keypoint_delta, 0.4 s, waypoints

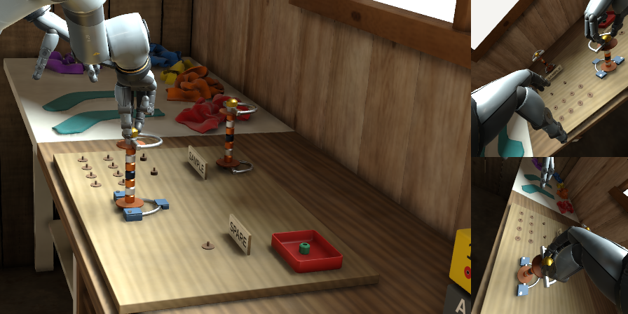R -176 438 1455, -1 100 -1, 13 1 99, 18, tips 16 30 123, 25 63 125, 6 64 125, -13 41 58. L -341 389 1656, -1 100 0, -97 -1 -23, 96, tips 17 13 122, 29 -106 123, 6 -107 125, -18 -107 121. Base. Camera 630, 2 32 95, 100 -7 0

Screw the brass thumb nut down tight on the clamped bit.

R499500501490500518510500479t501511497i499493498m500494498r500502498 L499500500502500501502499501 B500500500
